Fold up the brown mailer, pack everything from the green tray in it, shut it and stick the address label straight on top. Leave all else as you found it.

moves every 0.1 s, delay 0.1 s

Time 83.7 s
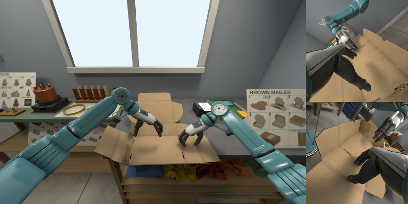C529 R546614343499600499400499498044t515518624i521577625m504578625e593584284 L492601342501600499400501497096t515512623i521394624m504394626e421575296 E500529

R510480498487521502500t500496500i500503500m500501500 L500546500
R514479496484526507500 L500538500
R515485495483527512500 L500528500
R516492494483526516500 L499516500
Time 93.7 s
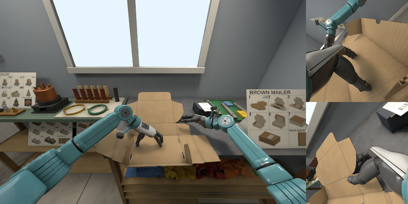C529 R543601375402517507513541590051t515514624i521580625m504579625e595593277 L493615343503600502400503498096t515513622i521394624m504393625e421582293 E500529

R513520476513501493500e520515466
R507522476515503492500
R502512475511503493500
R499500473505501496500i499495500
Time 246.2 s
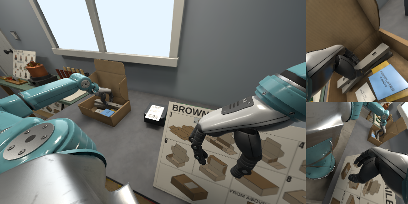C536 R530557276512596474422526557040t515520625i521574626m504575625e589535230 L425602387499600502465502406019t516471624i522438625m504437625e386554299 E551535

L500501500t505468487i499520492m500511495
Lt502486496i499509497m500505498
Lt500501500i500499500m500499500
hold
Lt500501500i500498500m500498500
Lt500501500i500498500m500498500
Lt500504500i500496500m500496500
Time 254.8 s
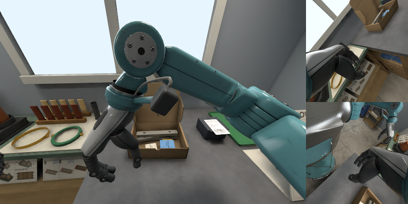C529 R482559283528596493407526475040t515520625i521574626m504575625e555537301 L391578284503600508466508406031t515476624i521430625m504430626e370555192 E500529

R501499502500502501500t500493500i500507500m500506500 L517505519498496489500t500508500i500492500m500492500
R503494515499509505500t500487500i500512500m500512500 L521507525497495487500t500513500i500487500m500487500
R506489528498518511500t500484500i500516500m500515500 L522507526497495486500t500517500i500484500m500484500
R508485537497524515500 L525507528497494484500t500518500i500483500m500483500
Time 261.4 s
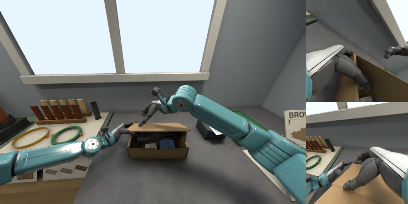C529 R486576348429569488499516599083t517494624i521592626m504592625e581566297 L477602357597514518520482404096t515509622i522395624m504394625e387570279 E500529

R501503503t494515501 Lt501498501
Rt494516500 Lt497498501
Rt494516500 Lt498499500
R501502503t494516500
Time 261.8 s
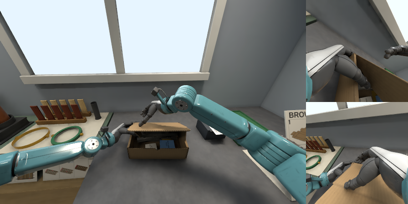C529 R486576348429569488499516599078t516499624i521592626m504592625e581567297 L477602357597514518520482404096t516508623i522395624m504394625e387570279 E500529

Lt499499500
Rt495515500 Lt501500500
Rt495515500 Lt497499500i499501500
Rt495515500 Lt498499500
Lt496499500
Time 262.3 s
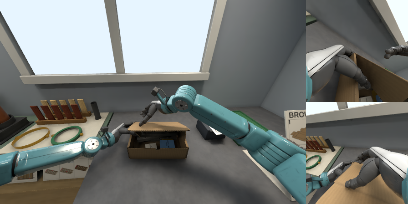C529 R485576347429569488499516599076t515500624i521592626m504592625e581567297 L477602357597514518520483404096t516508622i521395624m504394625e387570279 E500529

Rt495516500 Lt498499500
Lt496499500
Lt497499500
R502495502509501499500 Lt499500500i500501500
R503483498521501498500e512497496
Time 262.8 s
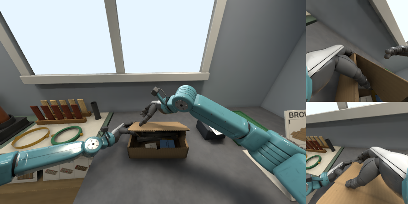C529 R485576347429569488499515599075t515501624i521592626m504592625e581566297 L477602357597514518520482404096t515507623i521394624m504394625e387570279 E500529

R504472498528501497500t496515500e513493497 Lt501500500i500502500
R506466501528501495500e510488499 Lt498499500i500503501
R508461509522501492500t497504500 Lt497499500i500505502
R510455516515502489500t500496501 Lt495499500i500505502
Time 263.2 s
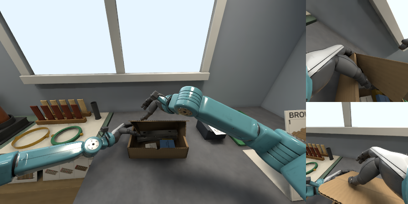C529 R488565348433573515500480598060t511516624i521592626m504592625e585561296 L477602357597514518520482404096t517508623i521397624m504394625e387570278 E500529

R513456525508503486500t501492501 Lt497499500
R515461532503504484500t503489500 Lt498499500i500505501
R516465535500505483500t503490500 Lt496499500i500506501
R517467535498506482500t503493499 Lt496499500i500506501
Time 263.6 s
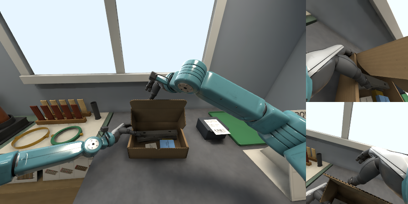C529 R494548360450583525499471596069t513507625i521592626m504592625e578545299 L477602357597514518520482404096t517508623i521399625m504394625e387570278 E500529

R518469531498506481500 Li500506502
R518470526498506480500 Li500508502
R517475514498506481500t500499500 Lt500499500
R514481500499505483500 L500501498t497498500
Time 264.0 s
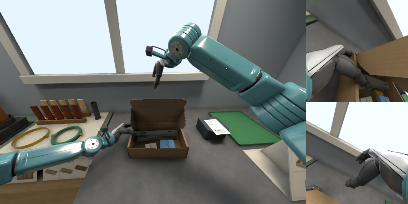C529 R502535372477594524499475597074t515502624i521592626m504592625e566529299 L477602358597514518520482404096t517509623i521401626m504394625e387569278 E500529

R512489487501504485500e498482494 Lt495497500i501506501
R509493477502504487500e506484494 Lt496498500i501506501
R507496478501503491500e507491496 Lt495498500i500507501
Re503497498 Lt496498500i500507502
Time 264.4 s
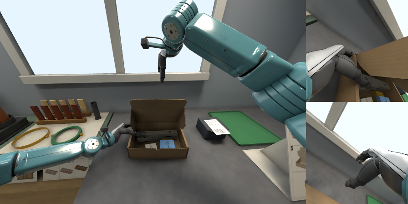C529 R508531366498597526500474597075t515502624i521592626m504592625e566523297 L477603358597514518521482404095t517509622i521404626m504394625e387570278 E500529

Lt497498500i500508502
R500500500500500500500 Lt495498500i500507501
Lt497498501i500506501
Lt497498500i500504500
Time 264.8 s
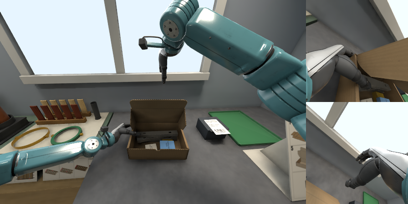C529 R508530364500597526500474597075t515502624i521592626m504592625e567522296 L477602358597514518521482404094t518509622i521406627m504394625e387569278 E500529

R500501501 Lt495498500i500503501
hold
Lt499499500
Lt495498500i501504500
Li501503500
Li501502500
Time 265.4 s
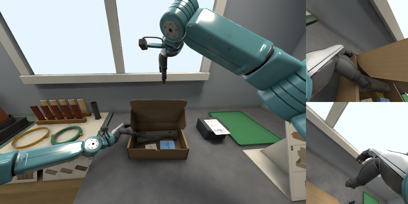C529 R508531364500597526500474597075t515502624i521592626m504592625e567522296 L477602358597514518520482404093t518508623i521406627m504394625e387569278 E500529

Lt494498500i500502501
Lt495499500i500503501
Lt494499500i500502500
Lt494498500
Li500501500
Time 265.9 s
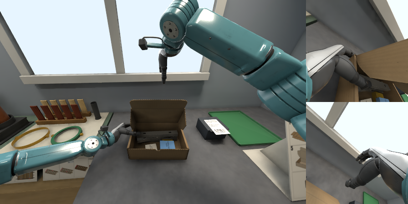C529 R508531364500597526500474597075t515502624i521592626m504592625e567522297 L477602358597514518520482404092t520507623i521406627m504394625e387569279 E500529

Li500502501
Lt493499500
Li500501500
Li500501500
Lt492499500
hold
Li500501500
Li500501500
Li500501500
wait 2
Lt492498500
R498501496502500500500t500504500i500497500m500496500 Li500501501
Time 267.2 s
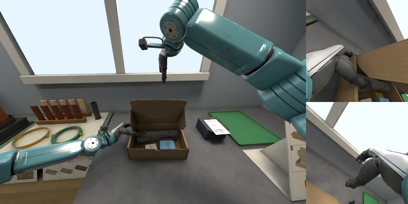C529 R508531364500597526500474597075t515502624i521592626m504592625e567522297 L477602358597514518520482404092t519507623i521405626m504394625e387569279 E500529

R495504484507499502500t500510500i500492500m500490500
R493508470512498504500t500512500i500489500m500488500 Li500501500
R491510458517497506500t500511500i500489500m500488500 Li500502500
R489512453519497506500t500510500i500490500m500495500 Li500501500
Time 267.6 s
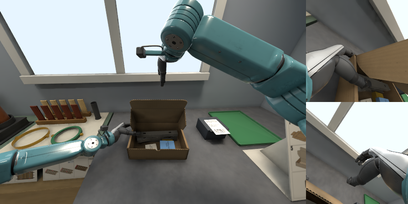C529 R505533353494591542499458591052t515513624i521581626m504580625e575527296 L477602358597514518520482404092t519506623i521404627m504394625e387569279 E500529

R488513453518497506500t500503500i500495500m500495500e515510499 Lt492499500
R489513460516497506500t500502500i500496500e508508500
R492514473512498504500m500499500e504507501
R495518487508499502500t500507499i500493499m500498499 Lt491499499i500501500
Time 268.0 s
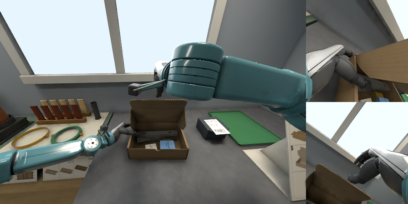C529 R501538338485577562500438578043t515517624i521575626m504575625e580531296 L477602358597514518520482404093t519507623i521403626m504394625e387569279 E500529

R497522500504499501500t500502500i500499500m500499500
R499524508502500500500i500501500 Li499500500
R500524511502500500500 Lt494499500
R500521509 Li500497499
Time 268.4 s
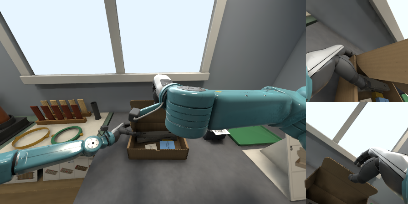C529 R500547340485574566500434575039t515520624i521574625m504574625e580537298 L477602358597514518520482404093t518507623i520403626m504394625e387569279 E500529

R500512506 Li501494499
R500504503 Li501493498
hold
Li500498499
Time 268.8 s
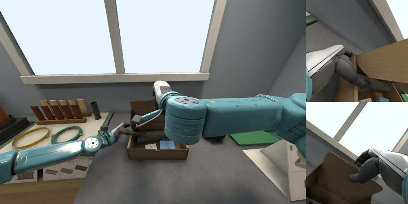C529 R500550341484574566500433575039t515520624i521574625m504574625e581539298 L477602358597514518520482404096t519507623i521397625m504394625e387569279 E500529

hold
R500500500 Li500496499
hold
Li500495498
Li500498499
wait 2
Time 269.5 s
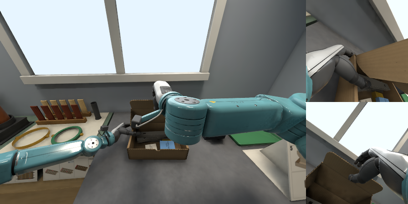C529 R500550341484574566500433575039t515520624i521574625m504574625e581539298 L477602358597514518520482404096t519507623i521397625m504394625e387569279 E500529

hold
hold
Li500496499
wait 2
Li500499500
Li500501500
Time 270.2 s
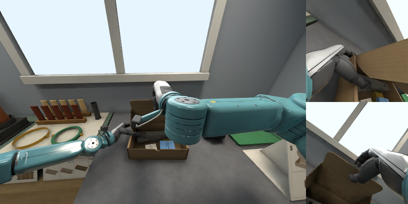C529 R500550341484574566500433575039t515520624i521574625m504574625e581539298 L477602358597514518520482404096t519507623i521394624m504394625e387569279 E500529

hold
Lt494499500
hold
Li501496499
hold
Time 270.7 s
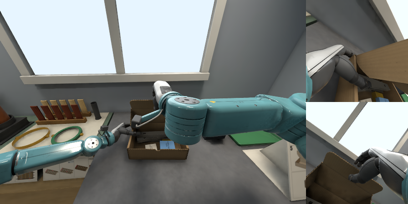C529 R500550341484574566500433575039t515520624i521574625m504574625e581539298 L477602358597514518520482404096t519508623i521397625m504394625e387569279 E500529

Li500496499
Li500498499
hold
Li500501500
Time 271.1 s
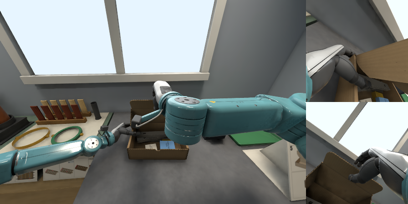C529 R500550341484574566500433575039t515520624i521574625m504574625e581539298 L477602358597514518520482404096t519507623i521394624m504394625e387569279 E500529

Rt500502500i500497500m500498500
Rt500505500i500495500m500495500
Ri500495500m500495500
Rt500505500i500495500m500495500
Rt500504500i500495500m500495500
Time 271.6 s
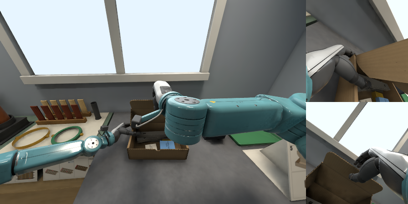C529 R500550341484574566500433575031t515524624i521569626m504569625e581539298 L477602358597514518520482404096t519507623i521395624m504394625e387569279 E500529

Rt500504500i500494500m500495500
Rt500504500i500494500m500495500
Rt500505500i500494500m500495500
Rt500505500i500494500m500495500
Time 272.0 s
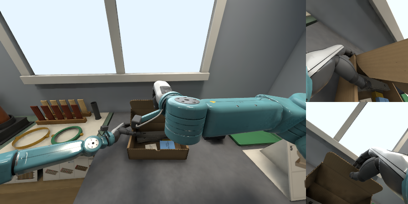C529 R500550341484574566500433575020t515528625i521562626m504563625e581539298 L477602358597514518520482404096t519507623i521395624m504394625e387569279 E500529

Rt500505500i500494500m500495500
Rt500505500i500494500m500495500
Rt500505500i500494500m500495500
Rt500505500i500494500m500495500
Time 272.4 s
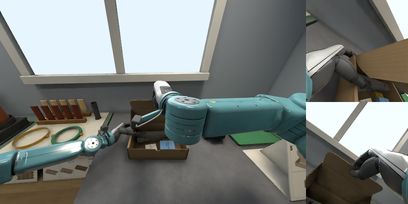C529 R500550341484574566500433575007t516534625i521555626m504557625e581539298 L477602358597514518520482404096t519507623i521395624m504394625e387569279 E500529

Rt500505500m500495500
Rt500502500m500498500
Rt501511496i499491496m500498498
R500501500501500500500t502522490i498484492m500495496
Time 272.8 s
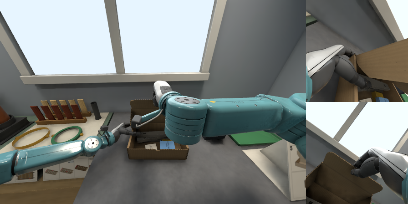C529 R500550341484574566500433575001t516537625i521552626m504553626e581539298 L477602358597514518520482404096t519507623i521395624m504394625e387569279 E500529

R500504497510500500500t503530485i498479489m500491495e500501500
R500507493519500500500
R501508491524500500500i501478490
R500509493525500500500i499477489
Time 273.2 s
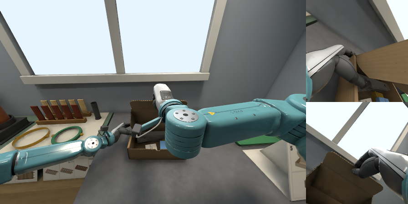C529 R500551339484561578500421561000t515540623i520552626m503552625e580542298 L477602358597514518520482404096t519507623i521395624m504394625e387569279 E500529

R500509500524500500500t503526487e494511503
R500509509522500500500e494509502
R500510520518500499500e496509501
R500512529513500499500e498510501
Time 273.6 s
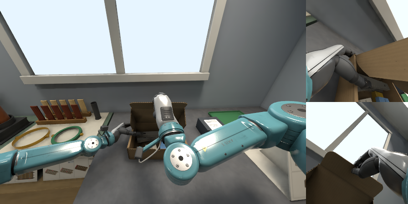C529 R500553340484531594501405532000t516541623i521553626m503553625e579546300 L477602358597514518520482404096t519507623i521395624m504394625e387569279 E500529

R499514533510500499500e497511502
R498518534508501499500t502524489m502489494e494512502
R500521533506501499500e493513502
R501522532505500499500e492514502
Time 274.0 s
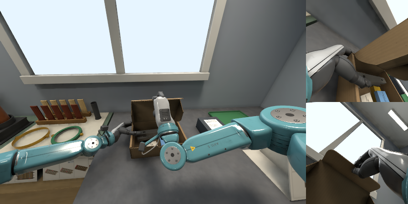C529 R500556352484517597500401517000t516541623i521553626m504554625e577550300 L477602358597514518520482404096t519505624i521394624m504394625e387569279 E500529

R502522530504500499500e492514502
R503520528503501500500t502526488m500490495
R503515519
R504509511
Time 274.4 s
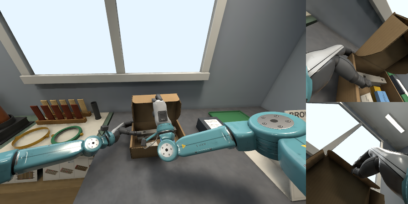C529 R499562362483509598500400509000t516539624i522551626m505553625e573555301 L477602358597514518520482404096t520506624i521394624m504394625e387568279 E500529

Rt502528486i497478489m500491495 Li500502500
Li499503501
Li499504501
Li500501501
hold
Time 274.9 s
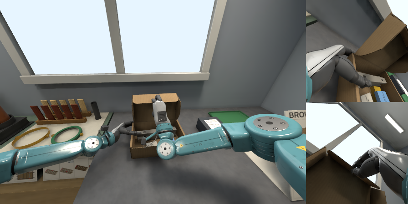C529 R499563363483509598500400509000t516539624i522551626m504553625e573555301 L477602358597514518521482404096t520506624i521396624m504394625e387568279 E500529

Li501500500
Li500502500
hold
Li500503500
Li500503501
Lt492500499i499506502
Li499507502
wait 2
Li500506501
Li500507502
Li500507502
Li500507502
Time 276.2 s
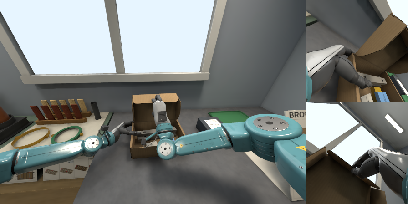C529 R499563363483509598500400509000t516539624i522551626m504553625e573555300 L477602358597514519521482404094t520507623i521402626m504394625e387568279 E500529

hold
Lt491499500
hold
Lt491498500i499507501
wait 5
Li500506501
hold
Li500507501
Li500507502
Lt491499500i500508502
Li500507502
Li500508501
Lt490498500i499507501
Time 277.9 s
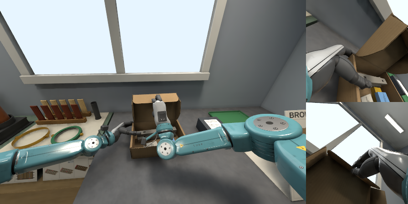C529 R499563363483509598500400509000t516539624i522551626m504553625e573555300 L477602358597514519521482404093t520508623i521404627m504394625e387568279 E500529

Li499506501
Rt501528487i497477488m500492496
Li500505501
Lt491498499
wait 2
Li500505501
hold
Lt492500500i500504501
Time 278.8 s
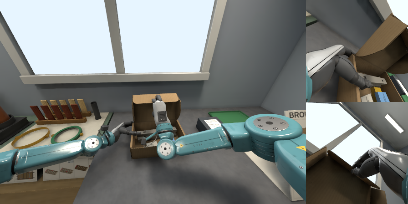C529 R500563363483509598500400509000t516539624i521551626m504553625e573555301 L477602358597514518521482404094t520508623i521404627m504394625e387568279 E500529

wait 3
R504499492495500499500t500522491i498483492m501494497 L497495499501506501500i500504500
R503494479492498499500t500508498i499494498m500498499 L493488501500511502500i500503500
R501490471487496500500t500499500i500501500m500501500e517483496 L489488503500516504500e499526487
R497489469483495500500i499501500m500502500e515479496 L486494503499520505500t499501500i500495499e506529492
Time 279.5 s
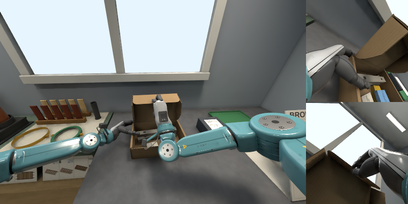C529 R500561357481515597500401516000t516538625i522552626m504553625e578551299 L475599358598517508511481402092t512507623i521407627m504394625e386572276 E500529

R493487467479493499500t500499499i500502500m500502500e514477495 L486500503502521508500t503503500i500490498e512520501
R490485465474492499500t500498499i500502499m500503500e513475494 L490502502507521510500t503504500i500489498e515508509
R490482468470491501500t500495499i500507499m500506500e512473493 L495509498509518511500t503503500
R490481475469491502500t500489500i500514499m500511500e512475493 L498517495507513509500t500502500
